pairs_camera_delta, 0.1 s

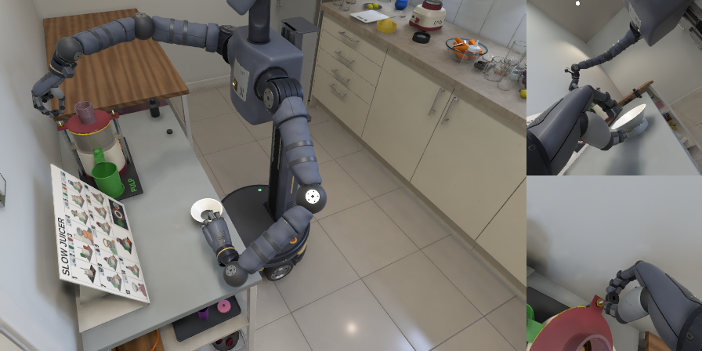R -705 -215 1146, -7 72 69, -89 26 -36, 16, tips 16 30 124, 24 59 125, 7 63 125, -10 43 56, -22 42 51. L -164 162 1141, -38 -9 92, 23 95 19, 30, tips 15 -24 124, 23 -69 126, 6 -69 125, -10 -40 66, -21 -39 59. Base. Camera 1718, 4 -72 -69

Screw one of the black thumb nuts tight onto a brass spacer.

R: position x=+0 y=+5 z=+3 rotation rx=+0.0 ry=+0.0 rz=+0.0 grip=-15 thumb thumb_x=+1 thumb_y=+16 thumb_z=-5 index index_x=-1 index_y=-6 index_z=-2 middle middle_x=-1 middle_y=-10 middle_z=-4 ring ring_x=+0 ring_y=+0 ring_z=+0 little little_x=+0 little_y=+0 little_z=+0 | L: position x=+0 y=+0 z=+0 grip=-1 thumb thumb_x=+0 thumb_y=+0 thumb_z=-1 middle middle_x=+0 middle_y=+0 middle_z=+0 ring ring_x=+0 ring_y=+0 ring_z=+0 little little_x=+0 little_y=+0 little_z=+1 | base forward=+0 left=+0 turn_left=+0.0
